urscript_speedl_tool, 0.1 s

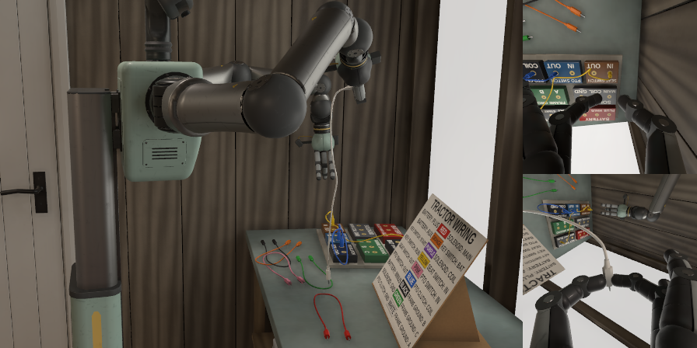R 222 48 1374, 17 44 88, -21 -86 47, 5, tips 0 -14 129, 23 79 145, 0 9 130, -23 78 145. L 224 375 1973, 8 100 3, 6 -4 100, 21, tips 0 20 144, 23 -103 129, 0 -18 146, -23 -102 130. Base. Camera 606, 0 19 98, 100 -1 0

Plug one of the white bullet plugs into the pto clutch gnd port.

speedl(in_tool([0.201, 0.036, 0.003, -0.04, 0.43, -0.21]), a=5) # right
rq_move(255) # right
set_thumb([0.000, 0.000, 0.000]) # right
set_index([0.000, 0.000, 0.000]) # right
set_middle([0.000, 0.000, 0.000]) # right
set_ring([0.000, 0.000, 0.000]) # right
speedl(in_tool([-0.025, -0.134, -0.047, 0.21, -0.11, 0.73]), a=5) # left
rq_move(212) # left
set_thumb([0.000, 0.000, 0.000]) # left
set_index([0.000, 0.000, 0.000]) # left
set_middle([0.000, 0.000, 0.000]) # left
set_ring([0.000, 0.000, 0.000]) # left
set_base([0.000, 0.000, 0.00])
